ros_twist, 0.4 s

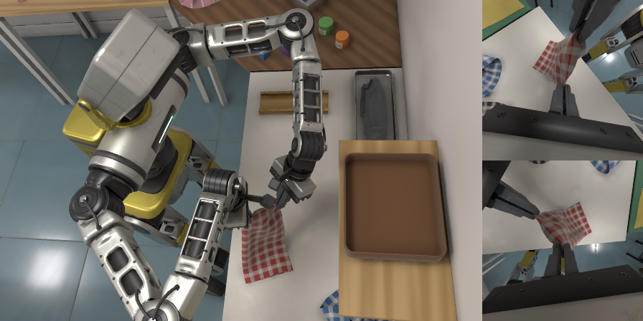R 314 -91 228, 8 4 -100, 36 -93 -1, 8. L 373 -18 189, -27 -39 -88, -81 59 -1, 2. Base. Camera 592 -376 1222, -30 38 -88, 92 34 -17

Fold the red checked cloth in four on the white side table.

right_twist: {linear: {x: 0.021, y: -0.029, z: 0.037}, angular: {x: -0.02, y: 0.02, z: 0.00}}
right_gripper: {position: 0.004}
left_twist: {linear: {x: 0.009, y: -0.017, z: 0.024}, angular: {x: -0.09, y: 0.08, z: 0.16}}
left_gripper: {position: 0.001}
cmd_vel: {linear: {x: 0.000, y: 0.000}, angular: {z: 0.000}}
